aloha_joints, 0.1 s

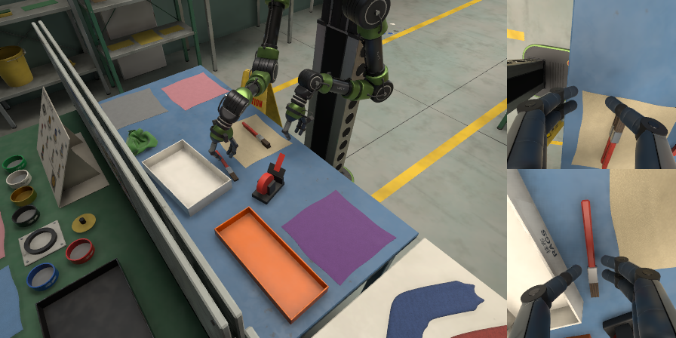R joints -34 30 75 -26 -74 -138, 618 82 61, 0 0 -100, -99 13 0, 28, tips 0 -23 145, 12 22 147, -12 22 147. L joints -17 -28 143 -13 -77 -161, 326 173 77, 0 0 -100, 100 6 0, 39, tips 0 29 145, 12 -28 146, -12 -28 146. Torso joints 598. Base. Camera 1062 915 944, -40 -57 -72, -80 60 -3
[-0.296, -0.495, 2.499, -0.234, -1.342, -2.807, 0.31, 0.000, 0.029, 0.145, 0.012, -0.028, 0.146, -0.012, -0.028, 0.146, -0.588, 0.518, 1.314, -0.456, -1.294, -2.414, 0.22, 0.000, -0.023, 0.145, 0.012, 0.022, 0.147, -0.012, 0.022, 0.147, 0.598, 0.000, 0.000, 0.000]

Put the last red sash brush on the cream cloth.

[-0.296, -0.495, 2.499, -0.234, -1.342, -2.808, 0.31, 0.000, 0.029, 0.145, 0.012, -0.027, 0.146, -0.012, -0.028, 0.146, -0.587, 0.513, 1.301, -0.458, -1.276, -2.406, 0.22, 0.000, -0.023, 0.145, 0.012, 0.023, 0.147, -0.012, 0.022, 0.147, 0.598, 0.000, 0.000, 0.000]
